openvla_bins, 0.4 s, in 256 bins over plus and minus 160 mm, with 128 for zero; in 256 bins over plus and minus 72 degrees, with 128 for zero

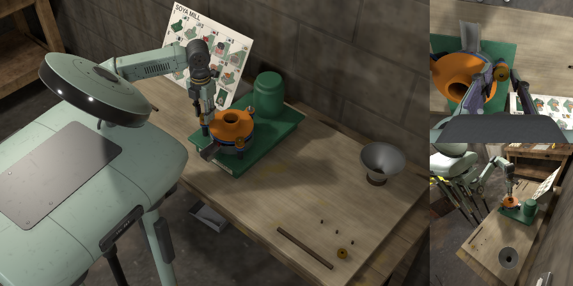R -37 -96 1621, 5 69 72, -79 -41 46, 35. Base. Camera 1285, -5 -69 -72

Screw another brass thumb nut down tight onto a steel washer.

128 128 128 123 64 63 75 128 128 128
